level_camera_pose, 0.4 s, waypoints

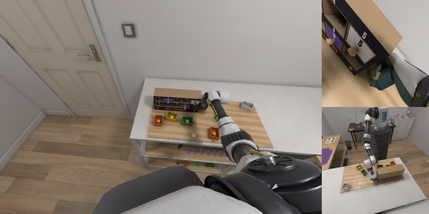R 301 718 576, 0 100 -1, -25 1 97, 23, tips 15 20 124, 16 74 125, 6 44 74, -10 40 66, -21 39 59. Base. Camera 745, 0 78 62, 100 0 0
R575680394500600499475501597023t500500500i500500500m500500500r500500500l500500500 B500500500

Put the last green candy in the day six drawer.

R575681394500600499475501597021t500505500i499494500
